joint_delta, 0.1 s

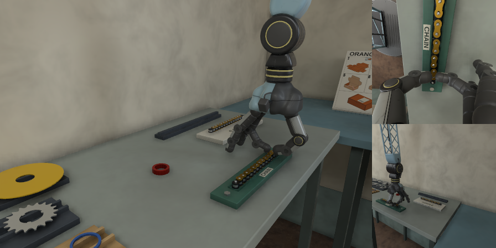R joints 15 37 5 136 -22 8 6, 485 -79 891, 0 0 -100, 100 9 0, 6, tips 0 -16 158, 30 99 174, 0 13 160, -30 100 174. Torso joints 605. Camera 221 524 1159, 65 -70 -30, -74 -68 0

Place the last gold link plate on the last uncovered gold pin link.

R499501499500500499500502t500498500i500500500m500502500r500500500
